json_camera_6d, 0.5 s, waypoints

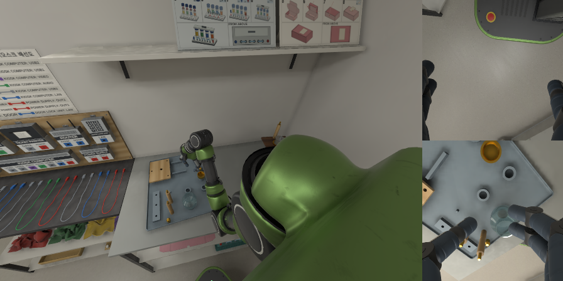R -106 139 754, 0 73 68, 92 27 -29, 36, tips 0 -27 145, 12 26 147, -12 26 146. L -183 803 406, -9 70 71, 72 54 -44, 126, tips 0 75 145, 12 -74 147, -12 -74 147. Base. Head -47 41. Camera 1616, 0 -76 -65
{"right": {"position": [-0.106, 0.139, 0.754], "rotation": [0.397, -0.625, 0.672, 0.918, 0.273, -0.288], "gripper": 0.036, "thumb": [0.000, -0.027, 0.145], "index": [0.012, 0.026, 0.147], "middle": [-0.012, 0.026, 0.146]}, "left": {"position": [-0.183, 0.803, 0.406], "rotation": [0.687, -0.473, 0.552, 0.721, 0.540, -0.435], "gripper": 0.126, "thumb": [0.000, 0.075, 0.145], "index": [0.012, -0.074, 0.147], "middle": [-0.012, -0.074, 0.147]}, "base": [0.000, 0.000, 0.000], "head": [-0.817, 0.710]}

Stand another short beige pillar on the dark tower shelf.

{"right": {"position": [-0.239, 0.226, 0.735], "rotation": [0.222, -0.634, 0.741, 0.975, 0.148, -0.166], "gripper": 0.036, "thumb": [0.000, -0.027, 0.145], "index": [0.012, 0.025, 0.147], "middle": [-0.012, 0.025, 0.146]}, "left": {"position": [-0.183, 0.803, 0.406], "rotation": [0.687, -0.473, 0.551, 0.721, 0.540, -0.435], "gripper": 0.126, "thumb": [0.000, 0.075, 0.145], "index": [0.012, -0.074, 0.147], "middle": [-0.012, -0.074, 0.147]}, "base": [0.000, 0.000, 0.000], "head": [-0.816, 0.710]}
